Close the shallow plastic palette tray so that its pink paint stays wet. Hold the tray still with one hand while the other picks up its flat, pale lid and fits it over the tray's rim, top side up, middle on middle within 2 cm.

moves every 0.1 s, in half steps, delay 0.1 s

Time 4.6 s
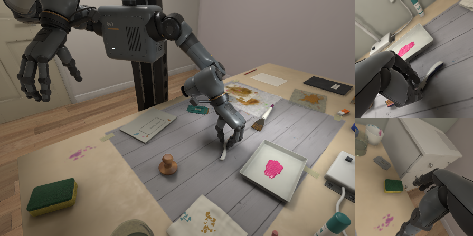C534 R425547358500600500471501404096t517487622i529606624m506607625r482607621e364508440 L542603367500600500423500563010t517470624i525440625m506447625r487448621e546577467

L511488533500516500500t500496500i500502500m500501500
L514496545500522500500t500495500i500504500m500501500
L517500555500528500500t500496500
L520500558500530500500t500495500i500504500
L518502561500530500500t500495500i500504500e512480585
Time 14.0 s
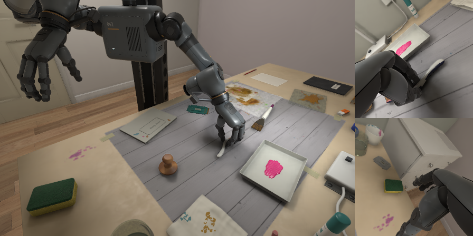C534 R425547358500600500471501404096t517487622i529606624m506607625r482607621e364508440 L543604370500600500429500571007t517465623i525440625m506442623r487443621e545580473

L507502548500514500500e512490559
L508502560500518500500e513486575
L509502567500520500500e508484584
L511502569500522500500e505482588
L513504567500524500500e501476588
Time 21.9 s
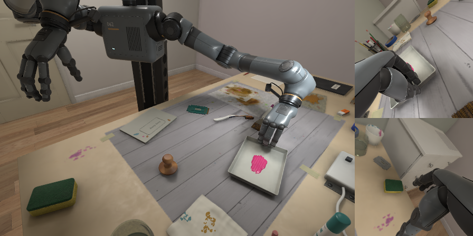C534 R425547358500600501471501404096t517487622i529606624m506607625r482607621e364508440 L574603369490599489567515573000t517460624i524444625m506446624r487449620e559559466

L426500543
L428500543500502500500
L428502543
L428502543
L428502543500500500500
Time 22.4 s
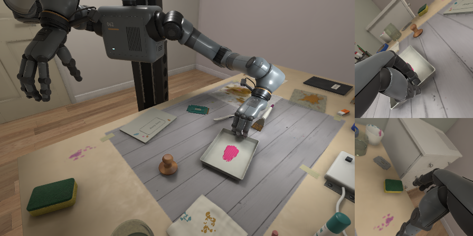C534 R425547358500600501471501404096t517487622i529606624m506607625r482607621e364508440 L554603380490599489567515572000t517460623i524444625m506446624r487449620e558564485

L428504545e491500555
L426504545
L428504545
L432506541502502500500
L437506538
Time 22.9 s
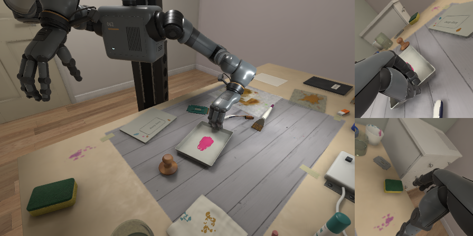C534 R425547358500600500471501404096t517487622i529606624m506607625r482607621e364508440 L535602392490599488567516573000t517460623i524444625m506446624r487449620e555565500

L445506531t501489496i499508497m500502499
L456506526
L471506517
L483506510
L490506505
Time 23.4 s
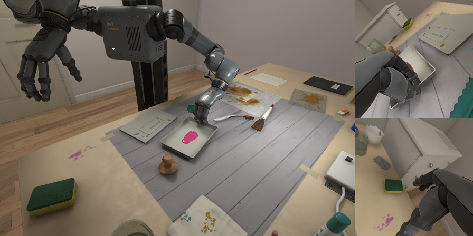C534 R425547358500600500471501404096t517487622i529606624m506607625r482607621e364508440 L523602399490599488567516572000t517460623i524445625m506446624r487449620e552565507

hold
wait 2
R502500500
R506504503502500496500
R519512508503500490500
R532520515504498482500e494506501
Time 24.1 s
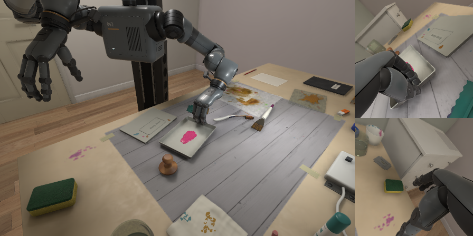C534 R426547359502600501471501404096t517487622i529606623m506607625r482607621e364508440 L522602399490599488567516572000t517460623i524445625m506446624r487449620e552565508

R544526522505498473500e492506501
R555528531511500465500e490512501
R566532542516502456500e484520504
R575530553519506450500e482524504
R582526562525510443500e482524504
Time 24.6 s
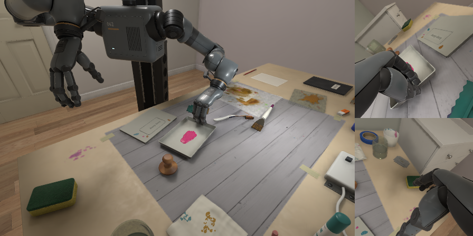C534 R442554368533594511474520406096t517487622i529606623m506607625r482607621e361513440 L522602399490599488567516572000t517460623i524445625m506446624r487449620e552565508

R587520570534514436500e478528506
R590510576542520432500e480530506
R586500578551526429500e479530508
R578488577561532426500e475536510 L502506500
R567476570573538425500e473538511 Lm500501500r500501500
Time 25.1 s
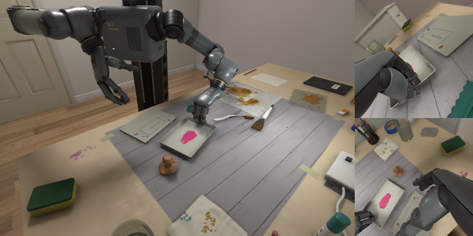C534 R465556386578557526482561423096t517487622i529606623m506607625r482607621e357519441 L522602399490599488567516572000t517460623i524445625m506446624r487449620e552565508

R556466557583544426500e473540515
R542460538592550429500e479542512
R529452513600554432500e479536514
R517448486604558434500e485532511
R504450463606558435500e491532509
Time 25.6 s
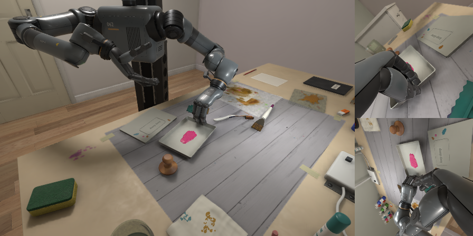C534 R480542397597476491524597500096t517487622i529606623m506607625r482607621e350529445 L522602399490599488567516572000t517460623i524445625m506446624r487449620e552565508

R495458446609558439500e495526507
R486476437611558445500e502522502
R478500438612558449500 Lr500502499
R473526446612556453500
R472552461611552459500e502518502
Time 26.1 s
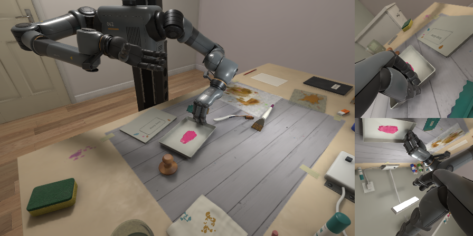C534 R475536380557485419579538548096t517487622i529606623m506607625r482607621e350534445 L522602399490599488567516572000t517460623i524445625m506446624r487450620e552565508

R474570478607550466500
R476586498604548472500
R477590516600546476500
R481592532595542483500
R484588544587538490500
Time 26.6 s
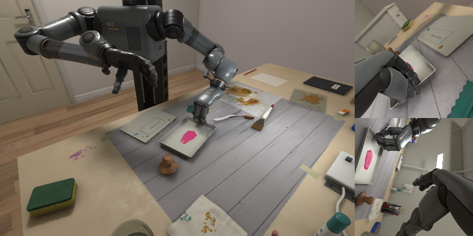C534 R468557377525553419597481518096t517487622i529606623m506607625r482607621e351538446 L522602399490599488567516572000t517460623i524445625m506446624r487450620e552565508

R485580554580534494500e506512499
R488570559572530497500e502514502
R490560561562526500500
R490548559553524503500
R491538553545520506500
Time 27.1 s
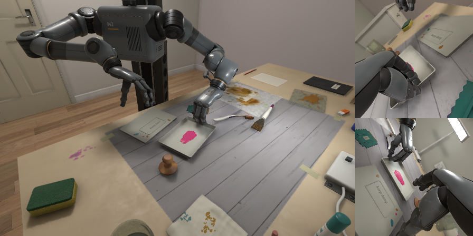C534 R464579393511594468594480472096t517487622i529606623m506607625r482607621e352541446 L522602399490599488567516572000t517460623i524445625m506446624r487450620e552565508

R492530543535514505500
R495520533526510503500
R496512520517506504500
R499504508508502503500
R500502502
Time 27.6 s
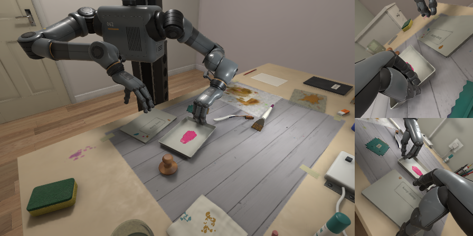C534 R461587405505600497590494456096t517487622i529606623m506607625r482607621e352542446 L522602399490599488567516572000t517460623i524445625m506446624r487450620e552565508

hold
hold
R500502500t500505501i499495501m500494500r500495500 L496506502502502500500
R500506500t500511502i499489501m500489500r501489500 L490506505502504500500
R500508498t500511501i499489501m500488500r501488500 L485506508500508500500
R500510498500498500500t500512500i499488500m500488500r501489500 L481506508500510500500t501492498i500506498
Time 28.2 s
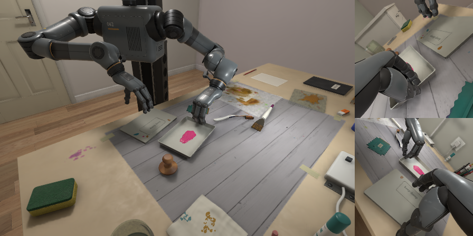C534 R461588405504600498590495456086t517495624i528597625m506599625r483599621e352542446 L521602400489599489569516571000t517460623i524445625m506446624r487450620e552565508

R500510500t500511500i499490500m500488500r501489500 L484506506502508500500t500497499i500502499m500501500r500501500
R500512500t500509501i500495500m500497500r501493500 L490506505502506500500t500501500i500499500m500499500r500499500
R500512500500498498500t500504500m500499500r500499500 Li500499500m500498500r500498500
R500512500t500504500i500498500m500499500r500498500 L498504500t500501500i500498500m500497500r500497500
R500510500500498500500t500516499i499491500m500494500 L500492500t500502500i500498500m500497500r500496500
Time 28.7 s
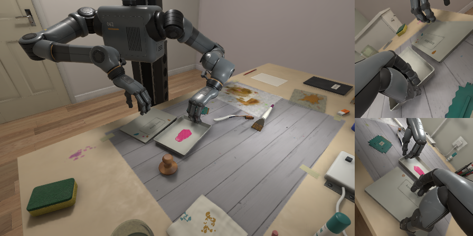C534 R461590405505600498590495458063t517508624i527587625m506589625r484587621e352543446 L518602402489599489572516568001t517462624i524443625m506445624r487450620e552564508

R500510500t499500500i500499500m500498500r500498500 L500480502t500506500i501494500m500494500r499492500
R500512500t500496500i500501500m500499500 L503470508498506500500t500510499i501492500m500491500r499491500
R498512500500498500500t500492500 L506468520498512502500t500508500i501494500r499490501
R498510498 L508480537497520506500t500504500r499493501
R500510498 L511494551495528509500
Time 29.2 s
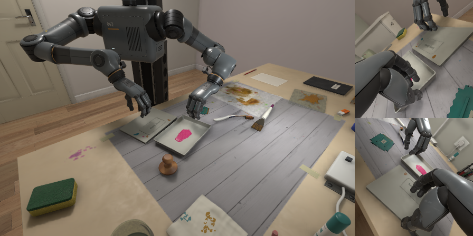C534 R461594405505600498591495459059t517509624i527585625m506585625r484586621e352545447 L518596405487599489576517563020t517471623i525435625m506435624r486437620e552563511

R500512500500498500500 L514500557493532511500
R500512500 L514500557495534511500r500499500
R500510500 L513500553495532511500
R500508500 L510500545495528509500
R500506500500498500500 L507502533497520506500
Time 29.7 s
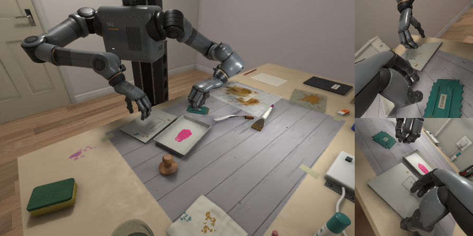C534 R461596405505600498592495460060t517509624i527585625m506585625r484586621e353546447 L521596418476596489588526541021t517472624i525434625m506435624r486435621e548564517

R500504500 L506502522500514504500
L503502512
R498502500 L500500504500502500500
hold
hold
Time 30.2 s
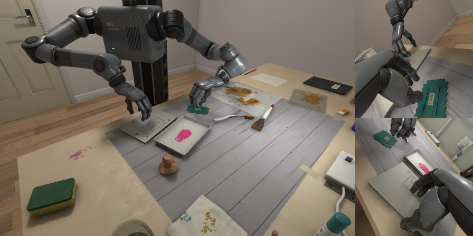C534 R461597405505600498592495461060t517509624i527585625m506585625r484586621e353546447 L522596423472595490591530530021t517472624i525434625m506435624r486434621e547564518

hold
Lt515494500i501490501m500495502r500499501
Lt539478492i504463498m500478505r499487503
Lt549460478i506440485m500445499r496458500
Lt535447463i506443476m500425479r495442490
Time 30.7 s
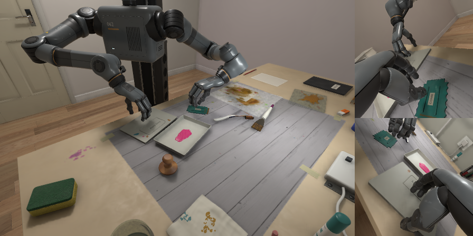C534 R461597405505600498592495461060t517509624i527585625m506585625r484586621e353546447 L522596423472595490591530530029t546459621i528409625m506419629r485426623e547564518

Lt502445458i504462476m500441473r494440474
Lt489464472i502483486m500470479
Lt489484488i501492492m500489490
Lt494496497m500496496r499495494
L500502500t496497498
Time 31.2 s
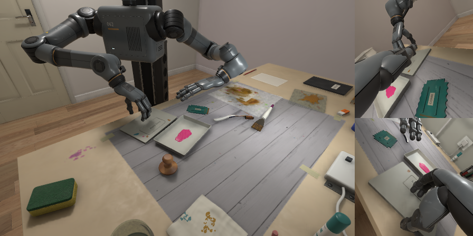C534 R461597405505600498592495461060t517509624i527585625m506585625r484586621e353546447 L522596423472595490591530530029t562399576i533359599m506348603r478358600e547564518

L500510500
L500522500500500502500
L502534500
L504544500498500502500e496506500
L502544502498500502500
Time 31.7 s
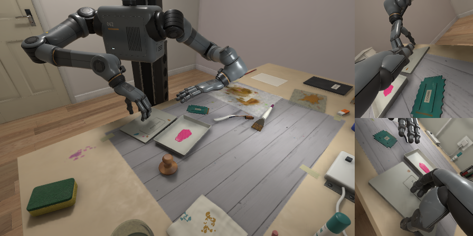C534 R461597405505600498592495461060t517509624i527585625m506585625r484586621e353546447 L522601423471595490590531530028t558397574i533358597m506347601r478356597e546565518

L502540502
L500528500500500502500
L500518500
L500508500
hold
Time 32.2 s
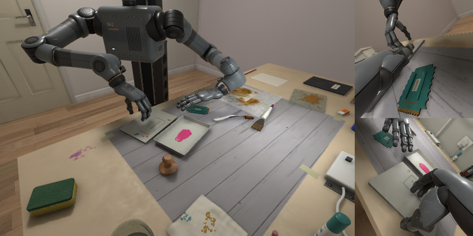C534 R461597405505600498592495461060t517509624i527585625m506585625r484586621e353546447 L522610423469595490590532530028t558397574i533358597m506347601r478356597e545567518

hold
R500502500 L500502500
R500508500 L502512502
R500516500 L502522504
R500518500 L502524504
R500516500 L502522502
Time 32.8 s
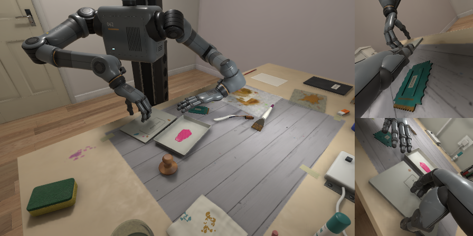C534 R461599405505600498592495461060t517509624i527585625m506585625r484586621e353547447 L523613424469595490590532530028t558397574i533358597m506347601r478356597e545567518

R500512500 L500516502
R500510500 L500510502
R498508500 L500506502
Lr500501502
hold
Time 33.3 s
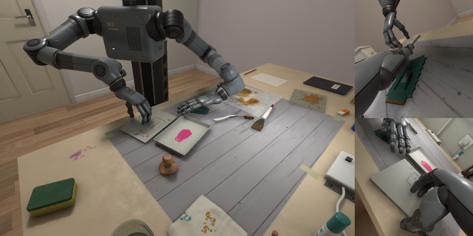C534 R461602405505600498592494461060t517509624i527585625m506585624r484586621e353549448 L523616424469594489590533530028t558397574i533358597m506347601r478354594e544568518

Lr500503504
Lr500503503
hold
Ri500501500 Lr500504504
R493508507 Lr500504505
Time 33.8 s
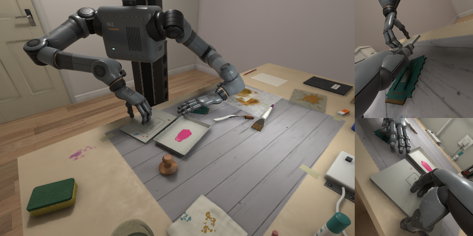C534 R461602405506600498592494461060t517509624i527585625m506585624r484586621e353549448 L523616424469594489589533530028t558397574i533358597m506347601r478354594e544568518

R485510515
R476510526
R467510535500500502500 L500502500r501505506
R462514540497500492500i500498500
R462518542494500482500m500497501 Lr501506507
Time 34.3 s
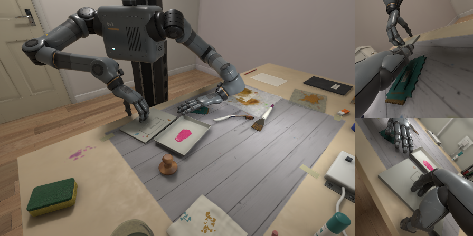C534 R456602410507600496592492461062t517509624i527587625m506587624r484586621e345551454 L523616424469594489589533530028t558397574i533358597m506347601r478354595e544568518

R467522535492500477500i500497500
R476522526489500473500m500496501
R482522520489500471500m500494501
R483522516489500471500m500493500 Lr501506506
R485522513489500471500i500501500
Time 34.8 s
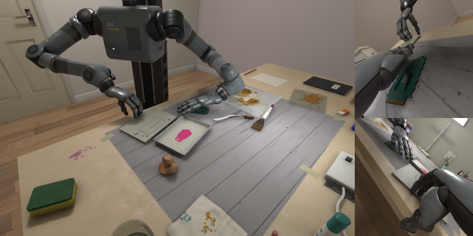C534 R451604417530594486587467463062t517508624i527584625m506589625r484586621e335560470 L523616424468594489589534530028t558397574i533358597m506347601r478355596e544568518

R487520513489498471500m500492499 Lr501506507
R491514511487498469500m500499499 Lr501506507
R493516511487500469500m500503500
R495518509487500469500
R497518506487500469500m500502500 L500502500
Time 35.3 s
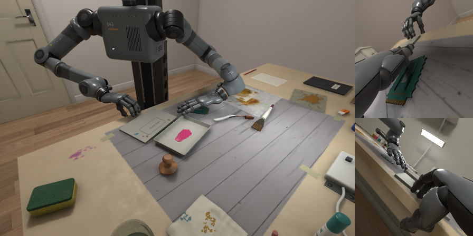C534 R448608419555580476573440469059t517508624i527585625m506583625r484586621e331567485 L523616424468594489589534530028t558397574i533358597m506347601r478355596e543568518

R499518506487500471500
R503516506490500475500 L502504500
R502512502492500483500
R504508500495500488500 Lr501506506
R504506500
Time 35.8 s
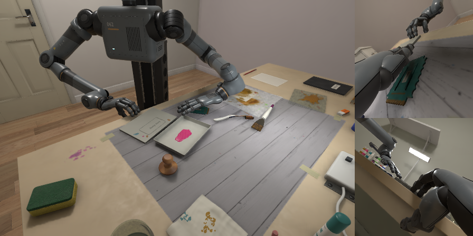C534 R449612420573560468556420477061t517508624i527586625m506586625r484586621e334572489 L523616424468594489589534530028t558397574i533358597m506347601r478355597e544568518

Ri500499500 L500502500
Lr501506506
R500502500 L502504500
R500500500502500502500t500497500i500502500m500503500r500503500
R500494500505500506500t500491500i501509500m500510500r499508500
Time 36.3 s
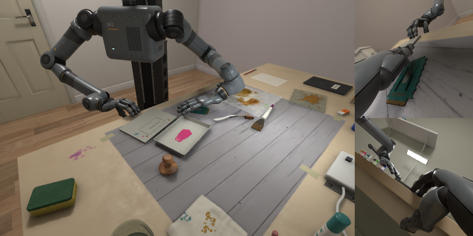C534 R449612420574559468554419477061t517508624i527586625m506586624r484586621e334572489 L523616424468594489589534530028t558397574i533358597m506347601r478356597e544568518

R500484500509502513500t500486500i502516500m500517500r499513500
R500470502512504521500t500486499i501515499m500515500r499514500
R498464504517504527500t500491499i501507500m500508500 L502502502
R498468502519504530500m500502500 Lr501506507
R500472500519506530500
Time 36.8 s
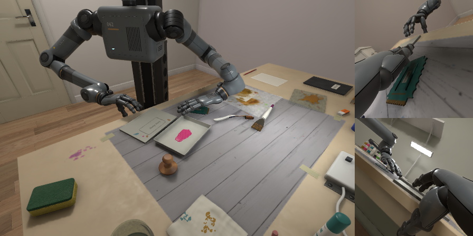C534 R448607421564572473564430469094t517492623i529603624m506603625r482602621e332570491 L523616424468594489589534530028t558397574i533358597m506347601r478356597e544568518

R502474500517506531500
R500474502517504531500 Lr501506506
R500476502519504528500
R502476498519506528500
R508478495519506530500
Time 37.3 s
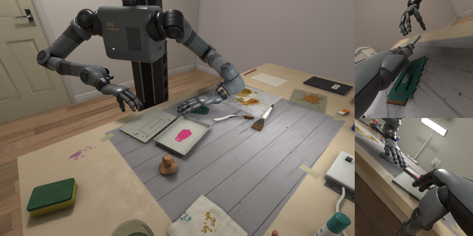C534 R447600422538591486580460455096t517491623i529603625m506604625r482603621e333567483 L523615424468594489589533530028t558397574i533358597m506347601r478356597e544568518

R513482489519504530500
R524488480519504530500 Lr501505505
R532490473517506531500
R535490470517506531500
R539492468517504529500 L502504500
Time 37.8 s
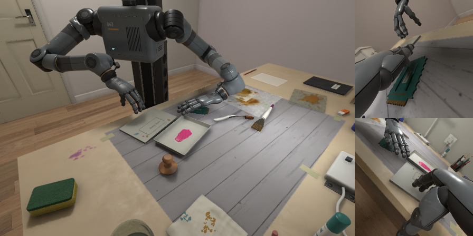C534 R452597418511599501584492446096t517491623i529603625m506603625r482603621e345560460 L523616424469594489589533530028t558397574i533358597m506347601r478356597e544568518

R550494457514504521500
R561494446509502513500
R568494439505502510500
R569496441503502506500 Lr501505506
R561498448500500504500
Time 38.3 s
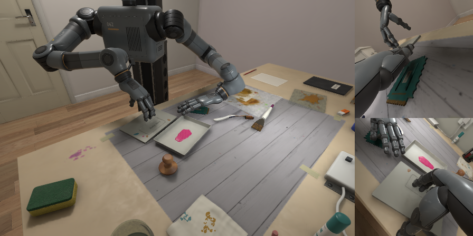C534 R465595407495599512583511445096t517491623i529603625m506604625r482603621e363554446 L523616424469594489589533530028t558397574i533358597m506347601r478356597e544568518

R548498457500500502500
R533500469
R520500480
R509500491498500500500
R504498498
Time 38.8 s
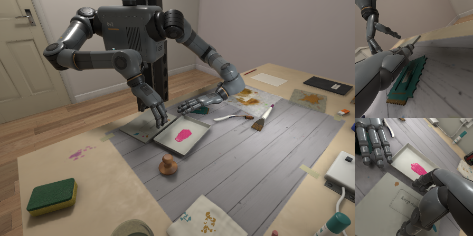C534 R477595397493599513582513444096t517491623i529603625m506604625r482603621e378551440 L523616424468594489589533530028t558397574i533358597m506347601r478356597e544568518

hold
hold
R502506500
R502510500
R504514500
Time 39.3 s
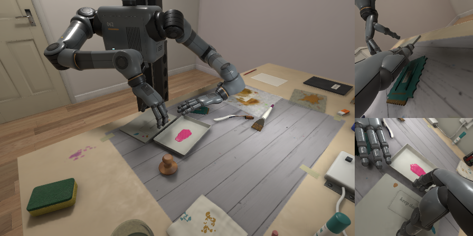C534 R477596397492599512582513444096t517491623i529603625m506604625r482603621e378551440 L523616424468594489589533530028t558397574i533358597m506347601r478356597e544568518

R502518500
R502520500
R500518500
R500512500
R500508500
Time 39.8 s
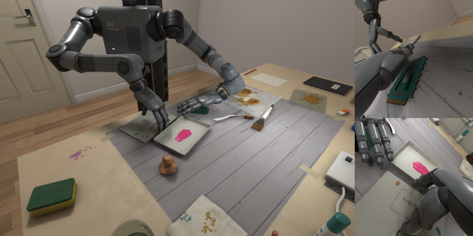C534 R478600397492599512582513445095t517491623i529603625m506603625r482603621e379553441 L523616424468594489589533530028t558397574i533358597m506347601r478356597e544568518

R496504500 Lr501505505
R492504505
R487504509 L500504500
R481502514m500499500
R473502517
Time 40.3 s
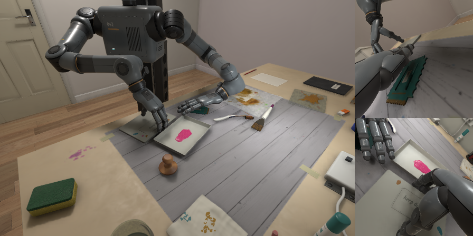C534 R476600398493599512582513444096t517491623i529603624m506604625r482603621e377554441 L523616424468594489589533530028t558397574i533358597m506347601r478356597e544568518

R470502519m500498500
R468500523
R466500525m500498500
R464502524
R466502523
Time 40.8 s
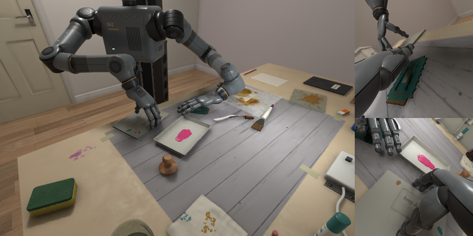C534 R468600403493599512582513444096t517491623i529603624m506603624r482603621e368556444 L523616424468594489589534530028t558397574i533358597m506347601r478356597e544568518

R470500521
R474500519
R479500514
R487500509
hold
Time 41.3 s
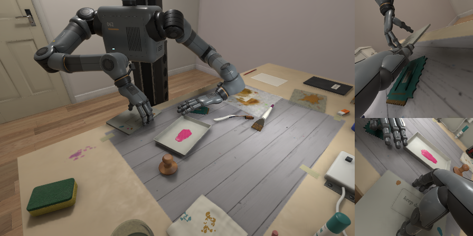C534 R461601409493599512582513444096t517491623i529603624m506603624r482603621e360557448 L523616424468594489589533530028t558397574i533358597m506347601r478356597e544568518

R498500500
Rm500499501 Lr501506506
hold
Rm500501500
hold
R502496500 Lr501506506
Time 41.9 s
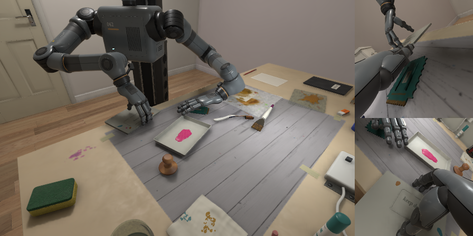C534 R460600409492599512582513444095t517491623i529603625m506603625r482603621e359557448 L523616424468594489589534530028t558397574i533358597m506347601r478356597e544568518

R502484498
R498474500498500496500t500506500i500495500m500496500r500497500 Lr501506507
R479474510493498489500t500512500i499490500m500490500r501491500 Lr501505506
R458480522486494481500t500513500i499488500m500488500r501489500e432506545
R443488530480492476500t500512500i499489500m500488500r501489500
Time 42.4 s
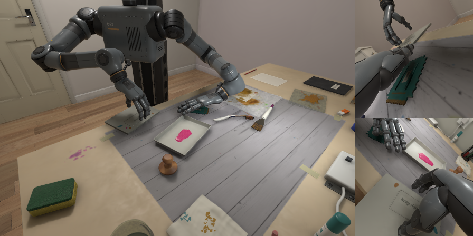C534 R456595411500600507584504446075t517502623i528593625m506594625r483595621e351557453 L523616424468594489589534530028t558397574i533358597m506347601r478356597e544568518

R437494532477492472500t500513500i499488500m500488500r501489500 L500502500
R437500534479492472500t500514500i499489500m500488500r501489500
R441502534479492472500t500511500i499489500m500488500r501489500
R449506529479492470500t500504500i500498500m500499500
R460512520481492470500t500497500i500499500m500499500r500497500
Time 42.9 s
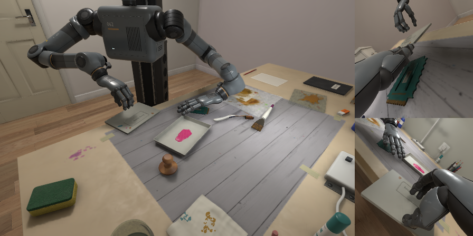C534 R442594418524596489584474453043t517518623i526577625m506578625r485579621e333560474 L523616424468594489589534530028t558397574i533358597m506347601r478356597e544568518

R477520512483494469500t500501500i500497500m500496500r500496500
R490524505485494467500t501510498i499492499m500495499
R494526503485492467500t500499500i500499500m500499500r500499500
R496526502485492467500t500501500i500499500m500499500r500499500
R500526498485494465500t500498501i500501500
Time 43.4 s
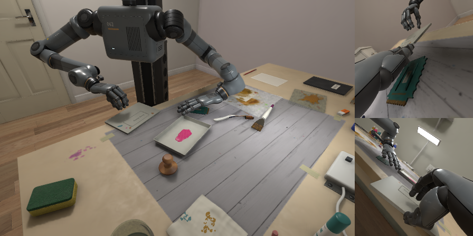C534 R438599421552582477575443465038t517520623i526574625m506575624r485575621e325559491 L523616424468594489589534530028t558397574i533358597m506347601r478356597e544568518

R503526494485496467500
R511524489487496469500m500499500 Lr501505505
R517520490489496473500
R515514492492498481500
R512508497495498488500 L502502502
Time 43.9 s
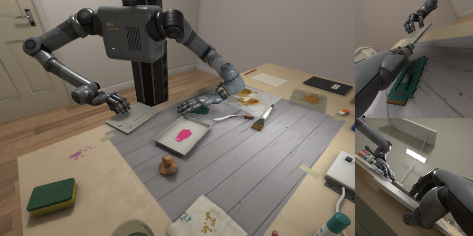C534 R441604419573561470557421476037t517520624i526574624m506574624r485574621e326554481 L523616424468594489589533530028t558397574i533358597m506347601r478356597e544568518

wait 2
R500500498 L500504500
hold
Rt500504500i500497500m500496500r500495500 L502502500
R502496500500502500500t500505500i500496500m500495500r501494500 Lr501504505
R504496500t500505500i500496500m500495500r501494500
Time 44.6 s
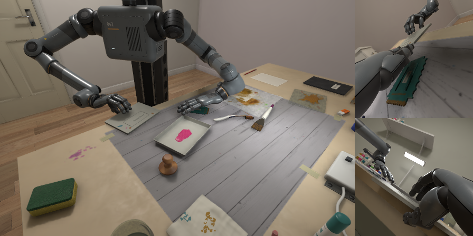C534 R442605418575558470554419478035t517521624i526573624m506573624r485573621e327556480 L523615424468594489589533530028t558397574i533358597m506347601r478356597e544568518

Rt500504500i500496500m500495500r501494500 L500504500
Rt500504500i500496500m500495500r501494500
Rt500504500i500496500m500495500r501494500 L500502500r501504504
Rt500504500i500496500m500495500r501494500 Lr501504504
Rt500505500i500496500m500495500r501494500
